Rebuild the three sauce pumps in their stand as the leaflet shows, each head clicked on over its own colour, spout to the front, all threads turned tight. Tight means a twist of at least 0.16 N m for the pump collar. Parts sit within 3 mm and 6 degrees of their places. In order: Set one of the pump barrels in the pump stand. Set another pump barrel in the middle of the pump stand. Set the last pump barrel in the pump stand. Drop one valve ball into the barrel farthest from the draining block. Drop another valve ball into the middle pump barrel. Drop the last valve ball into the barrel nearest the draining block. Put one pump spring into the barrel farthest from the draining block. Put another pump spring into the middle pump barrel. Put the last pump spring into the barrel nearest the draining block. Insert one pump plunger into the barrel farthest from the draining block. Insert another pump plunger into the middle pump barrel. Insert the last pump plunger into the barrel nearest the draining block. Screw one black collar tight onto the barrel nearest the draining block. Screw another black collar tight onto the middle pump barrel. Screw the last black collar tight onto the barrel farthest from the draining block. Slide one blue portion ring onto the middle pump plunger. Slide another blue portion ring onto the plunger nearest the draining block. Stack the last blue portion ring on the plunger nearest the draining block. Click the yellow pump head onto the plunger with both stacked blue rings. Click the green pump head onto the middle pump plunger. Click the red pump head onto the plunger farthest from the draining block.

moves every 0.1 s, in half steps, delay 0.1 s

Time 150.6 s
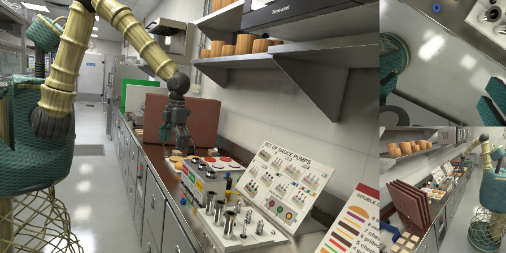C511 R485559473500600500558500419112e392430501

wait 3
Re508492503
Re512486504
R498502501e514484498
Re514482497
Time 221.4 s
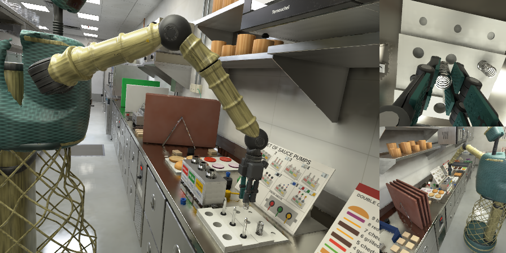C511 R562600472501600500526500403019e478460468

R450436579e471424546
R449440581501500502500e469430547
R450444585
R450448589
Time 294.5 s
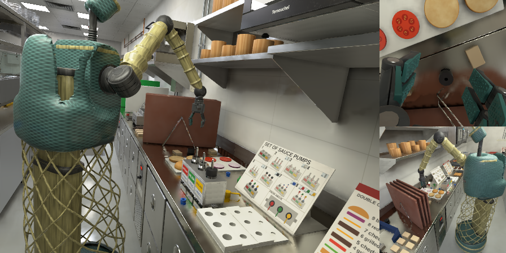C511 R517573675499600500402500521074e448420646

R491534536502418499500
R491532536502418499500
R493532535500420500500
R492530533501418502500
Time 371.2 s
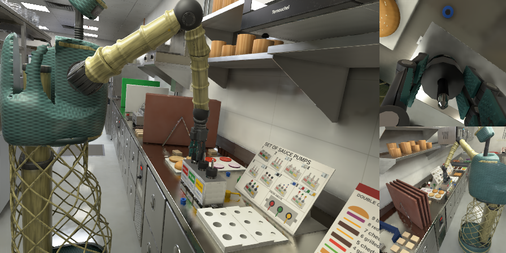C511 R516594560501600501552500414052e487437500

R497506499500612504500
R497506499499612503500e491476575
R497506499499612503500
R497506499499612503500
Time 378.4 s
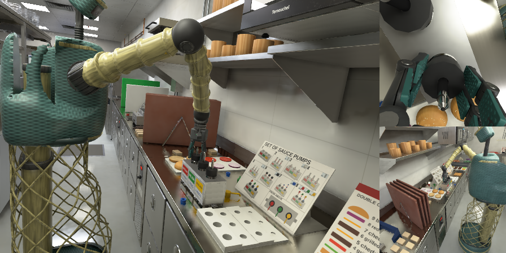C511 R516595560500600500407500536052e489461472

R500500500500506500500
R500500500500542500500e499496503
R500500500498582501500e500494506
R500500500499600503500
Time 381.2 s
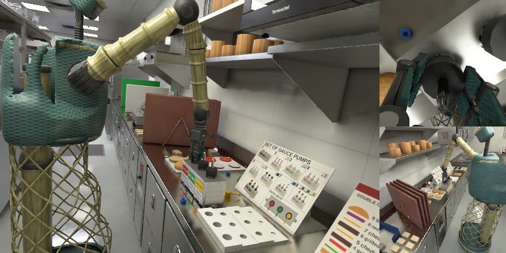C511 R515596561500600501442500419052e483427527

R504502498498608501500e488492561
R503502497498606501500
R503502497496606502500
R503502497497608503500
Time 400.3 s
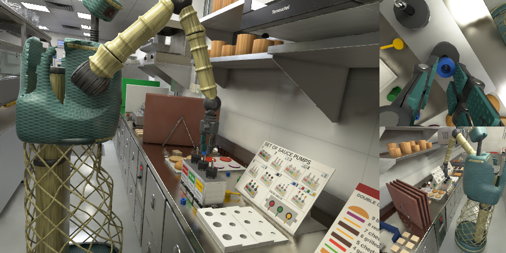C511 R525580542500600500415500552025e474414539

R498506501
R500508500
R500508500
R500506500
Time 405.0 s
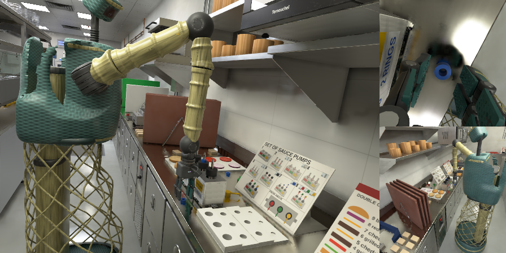C511 R502625504499600500410499456047e499446507

hold
R498498501
hold
R500502500
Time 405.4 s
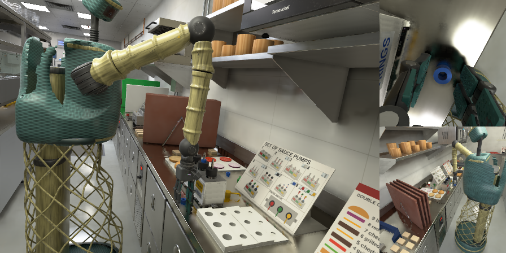C511 R502627504500600500410500456047e501449507

hold
R500502500
R500502500500500500465
hold
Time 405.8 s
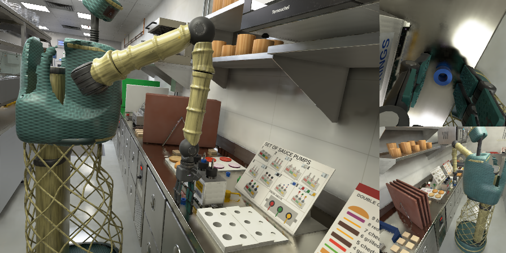C511 R502627504500600500410500456047e501450507

hold
hold
hold
hold
R501468502
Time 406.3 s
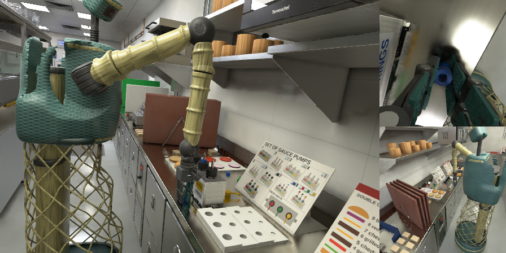C511 R502628504499600500410500456021e501450507

R503434501
R505412502
R510404504
R517402506498500501500
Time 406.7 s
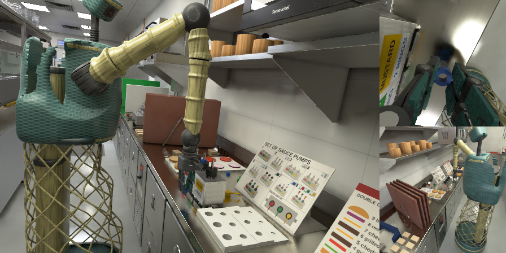C511 R503613504500600500410500456021e494439505

R525402507e428418477
R529408514
R538412519
R549418525
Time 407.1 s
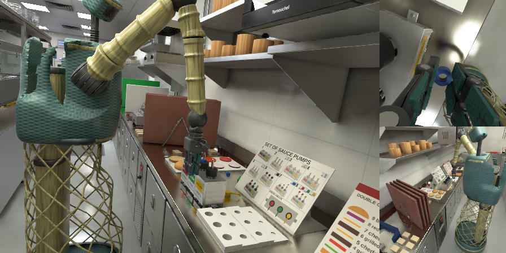C511 R509592506500600500410500457021e479421500

R560426530
R569432532e471478486
R572440529
R567462527
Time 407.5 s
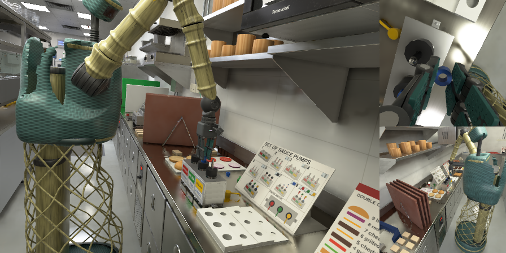C511 R522576512499600499410499457021e470412498

R557486524
R536508515
R514520507
R500516500
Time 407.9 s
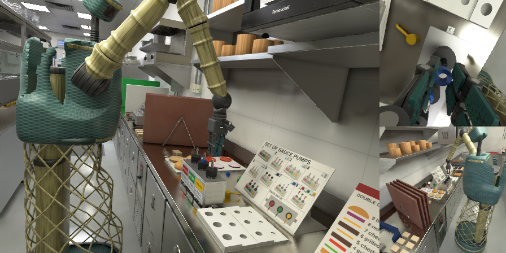C511 R532574516499600500410499457021e472414499

R497506499
hold
hold
R497508499
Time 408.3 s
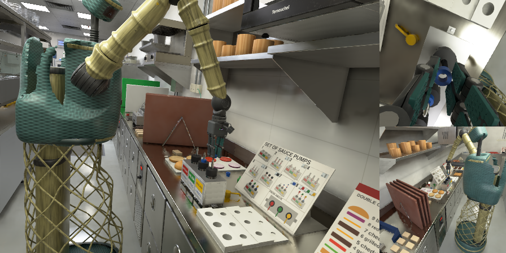C511 R532576516500600500410500457021e473415500

R495516498
R495518498
R498516501
R501510502
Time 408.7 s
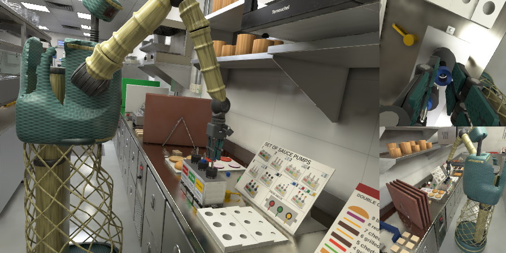C511 R532579516499600500410499457021e475416500

hold
hold
hold
R497500499
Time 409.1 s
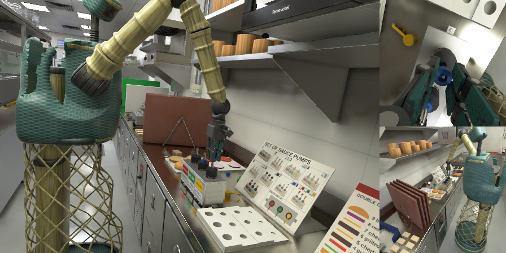C511 R532580516500600500410499457021e476417500

R497502499
R500504500
R500504500
R498506501
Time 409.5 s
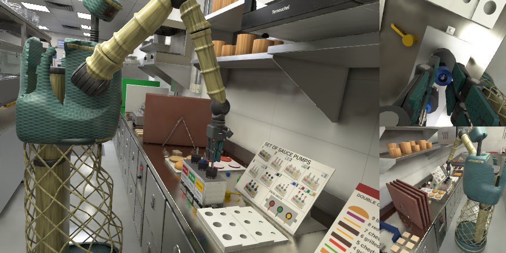C511 R532581516500600500410499457021e476418500

R498508501
R500506500
hold
hold
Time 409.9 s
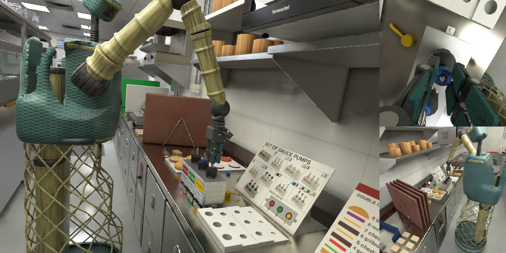C511 R532582515499600500410499457021e477419501

hold
R499516503
R499532503e522522500
R501538502
R500532500500498500516
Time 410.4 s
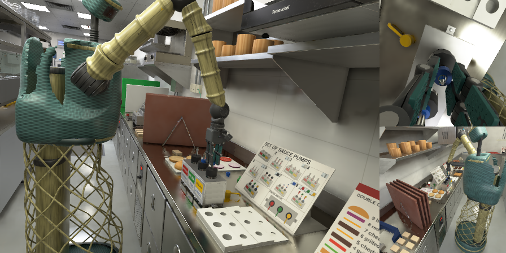C511 R531585516499600500410499457021e480421501

R498518501
hold
hold
R500500500
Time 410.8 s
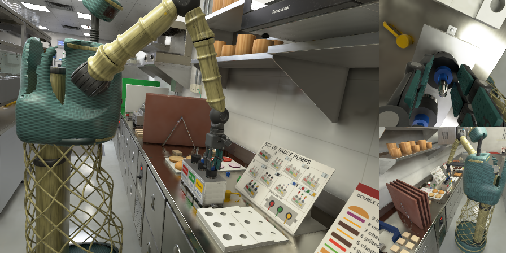C511 R532590516499600500410499456038e482424502

hold
hold
hold
hold
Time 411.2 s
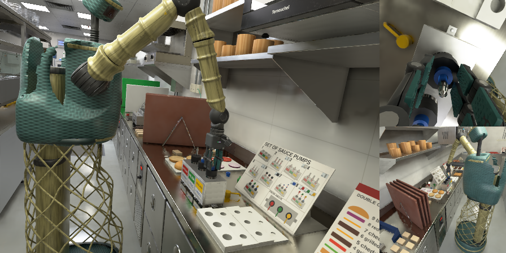C511 R532590516499600500410499456038e483424502

hold
R500464500
R502430504
R508414525
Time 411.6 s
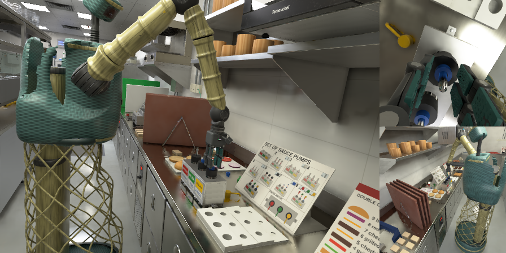C511 R532585515500600500410499456038e481422501

R516424550e465462514
R531454576500502500500e493484535
R540486594500502500503e516504556
R542510599500502500500
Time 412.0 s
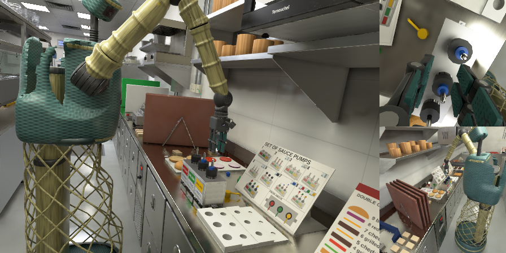C511 R536572528500600500410500457038e474414505

R542518599500502500505
R538526595500504500500
R538534593502504499500
R539544592502504499500e542548561
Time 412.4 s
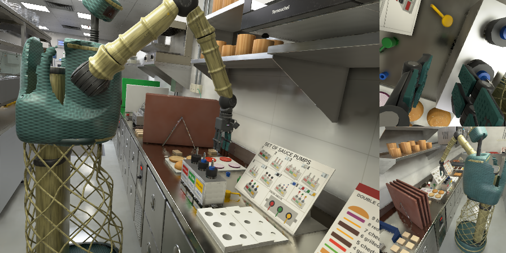C511 R545576549499600499409499459043e481420521

R540548587502504499504e541552559
R540552587502504499500e541556563
R537554586e537560565
R537556586501504497500e534564564
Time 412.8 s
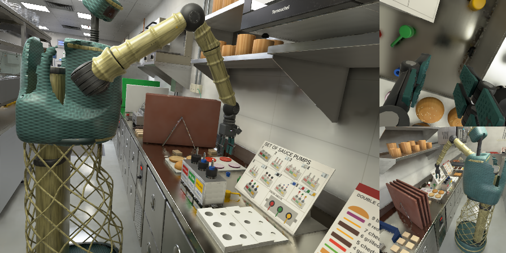C511 R554587568499600500408499461047e490431535

R538554584501504497500
R538554584500504500500
R538558584
R537562580501502497500
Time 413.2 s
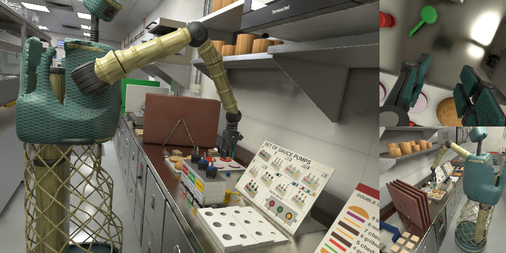C511 R563599587499600499407498464047e497445550

R534566575501502497500
R526562554501502497500
R515556533e517558521
R507532512
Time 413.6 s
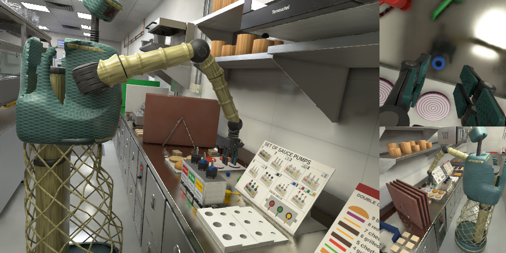C511 R569612601499600499406499465047e502462562

R503512501
R500498500
hold
hold
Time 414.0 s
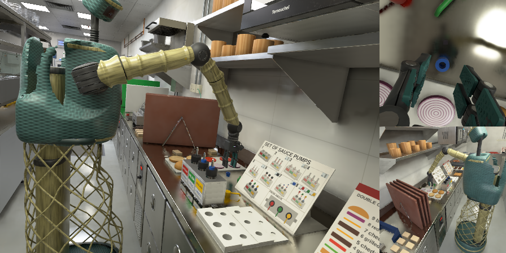C511 R570615602500600500406500465047e503466562

hold
R501500497
hold
hold
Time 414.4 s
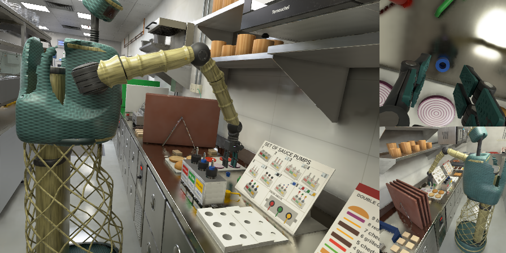C511 R570615602500600500406500465047e503466562

hold
R500524500
R500548500
R498556501
R500546500
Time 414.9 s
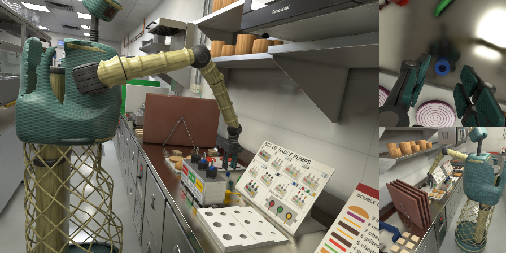C511 R570620602500600500406500465047e504470563

R500524500
hold
R498498501
hold
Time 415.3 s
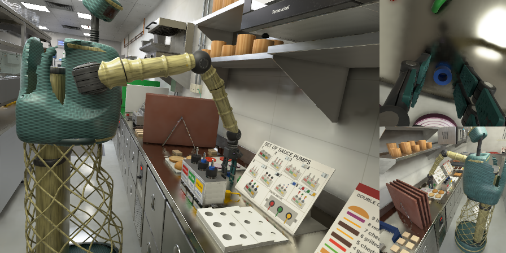C511 R570627602500600500406500465047e505475564

hold
R500500500
R500500500
R500502500
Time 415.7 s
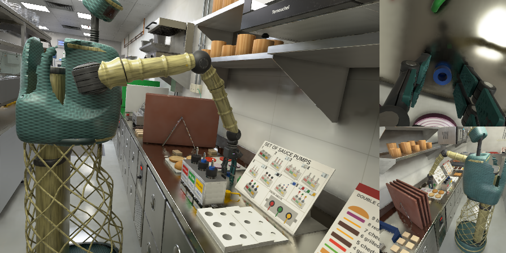C511 R570627602500600500406500465047e505475564

R500504500500500500465
hold
R500500500
hold
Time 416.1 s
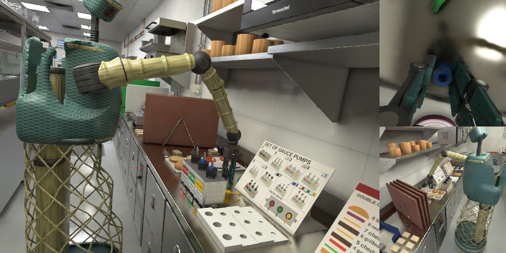C511 R570627602500600500406500465022e506476564

hold
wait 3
R494466491
R487434479
R476420458e484418461
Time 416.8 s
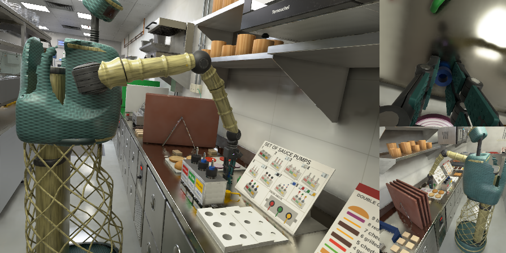C511 R569625601500600500406500465021e505473564

R464426437
R459428426
R458434422
R458436422
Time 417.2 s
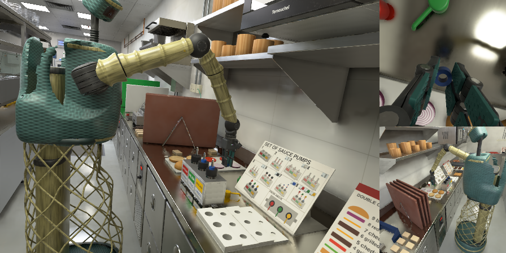C511 R563609589501600500406501465021e500454554

R457436420
R461438419
R466438417e469436433
R467442414e468440427
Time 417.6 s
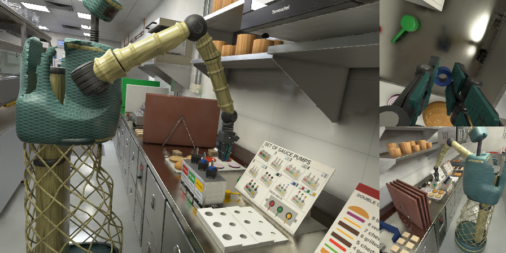C511 R554595572501600500406501465021e494438542

R468446410
R465450408
R464452407
R465456408
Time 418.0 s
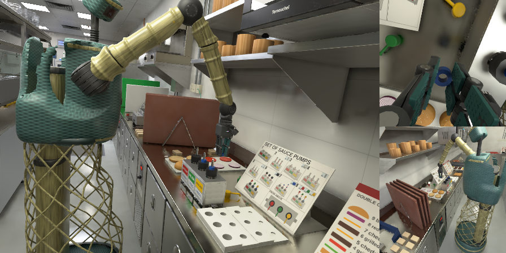C511 R546583552501600500406501465021e486425527

R464458407e458460428
R462460405e456462427
R462466405e454468430
R463480409e464478437
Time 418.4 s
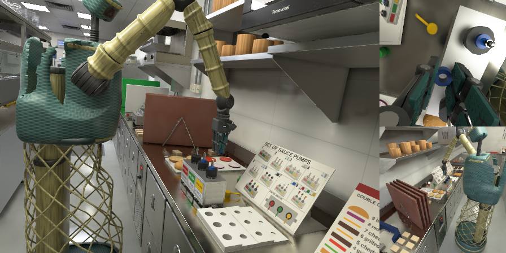C511 R538574532500600501406501465021e477416511

R468496420e475488450
R480514452e497502476
R493526483e513512499
R500520500e514510507
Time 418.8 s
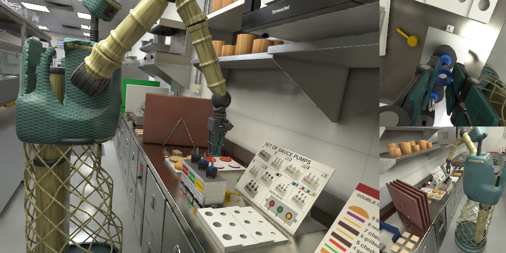C511 R532573516500600501406500465021e471413499

R501506502
hold
hold
hold
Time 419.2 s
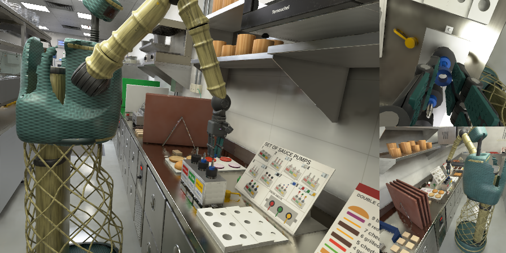C511 R532575516500600500406500465021e473414500

hold
R500500504
R500500504
hold
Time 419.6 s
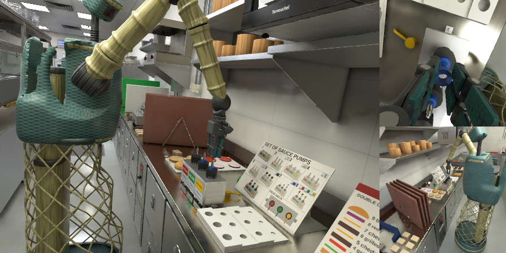C511 R532576516500600500406500465021e473415500

hold
R500508500
R497518499
R497520499
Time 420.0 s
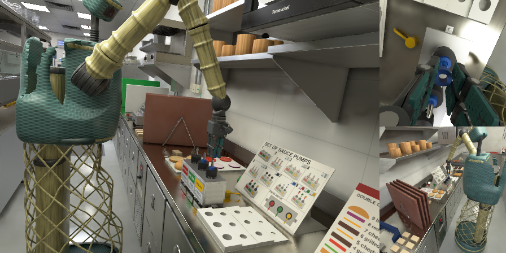C511 R532576516500600500406500465021e474415501

R500516500
hold
R498502501
hold
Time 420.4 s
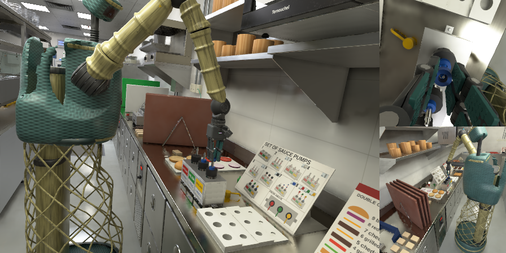C511 R532580516500600500406500465021e476417501

hold
R501500502
hold
hold
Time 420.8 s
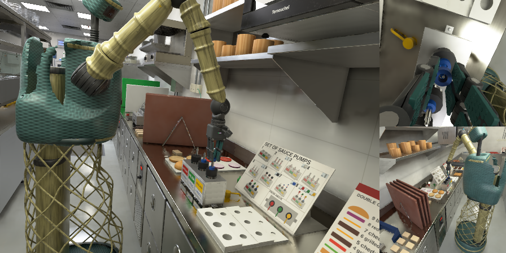C511 R532580516500600500406500465021e476417501

R498502501
R497504499
R500506500
R500506500
R500508500
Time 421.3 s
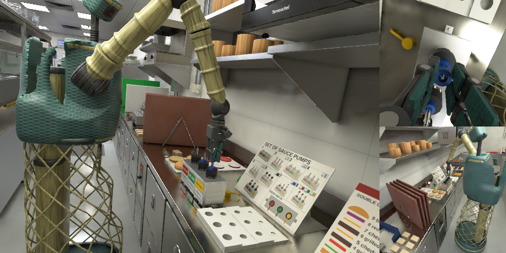C511 R532581516500600500406500465021e477418501

R500508500
hold
hold
hold
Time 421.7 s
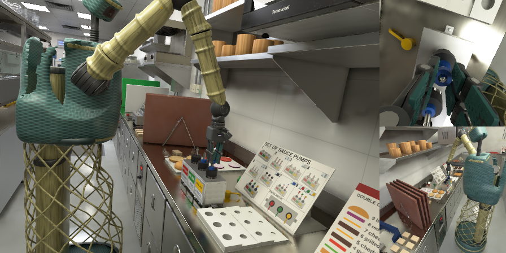C511 R532582516500600500406500465021e478419502

hold
R498498501
hold
R498498501
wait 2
R498518501
R498534501500500500517
R500526500
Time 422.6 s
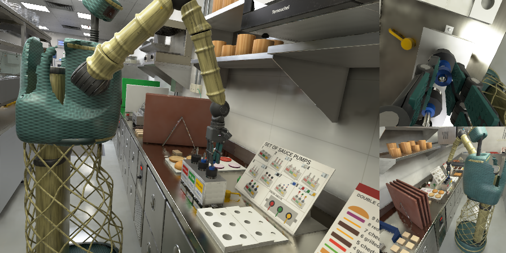C511 R531583516500600500406500465021e478419502

R501508502
hold
hold
hold
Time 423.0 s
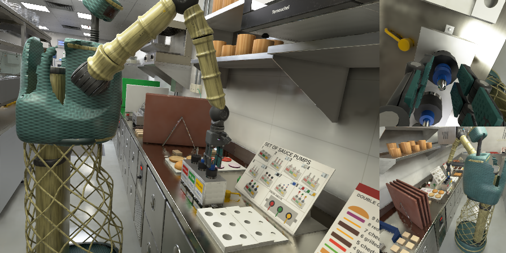C511 R531587516500600500406500465038e481421503

hold
hold
hold
R500466500
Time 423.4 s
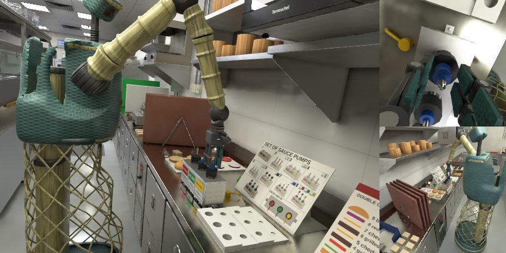C511 R531587516500600500406500465038e481421503

R503432501500504500500e457460485
R518420508500518500500e455458496
R538432515500536500504e474472521
R566472525498558501500e511500549
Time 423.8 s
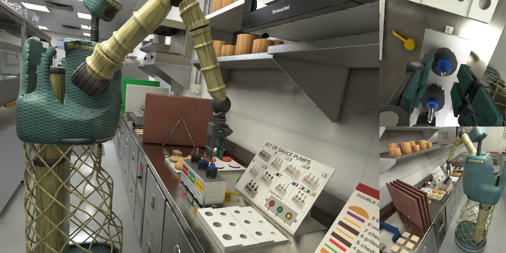C511 R533576516500600500404500471038e474415502

R583512533498574501510e544530573
R577544531501580502500e559548582
R562556526500582500505e557554578
R547566520499584498500e556558574
